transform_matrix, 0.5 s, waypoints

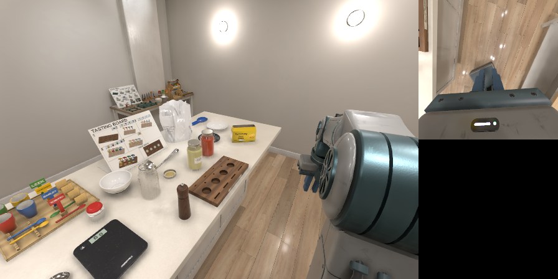R 436 -244 250, 13 -5 -99, -34 -94 0, 16. Base. Head -6 27. Camera 15 140 668, 88 -9 -46, -10 -99 0
matrix: 0.930 -0.344 0.126 0.436 -0.341 -0.939 -0.048 -0.244 0.135 0.002 -0.991 0.250; gripper: 0.016
base: 0.000 0.000 0.000
head: -0.104 0.476

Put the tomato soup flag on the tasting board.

matrix: 0.930 -0.344 0.127 0.435 -0.341 -0.939 -0.049 -0.245 0.136 0.002 -0.991 0.250
base: 0.053 0.005 0.191
